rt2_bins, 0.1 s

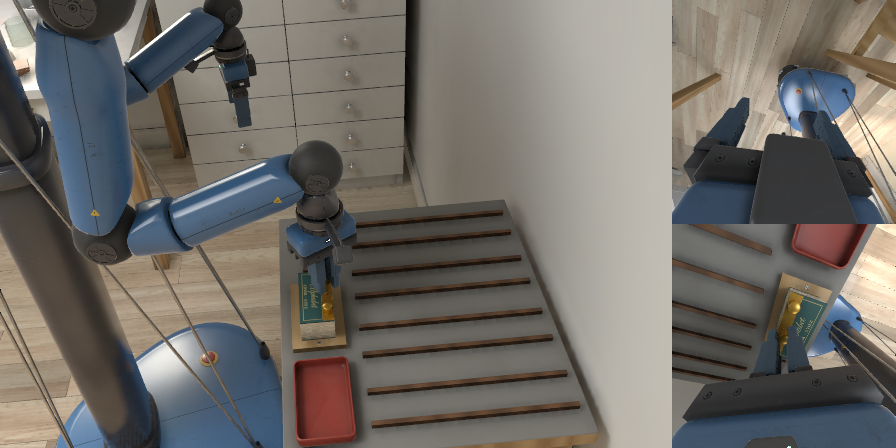R 312 -270 86, 0 0 -100, -96 -27 0, 14. L 281 280 90, 0 0 -100, 0 -100 0, 94. Base. Camera 143 -1017 880, 19 73 -66, 95 -29 -5

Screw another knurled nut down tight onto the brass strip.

0 128 128 127 128 128 163 222 128 128 128 128 128 128 0 128 128 128
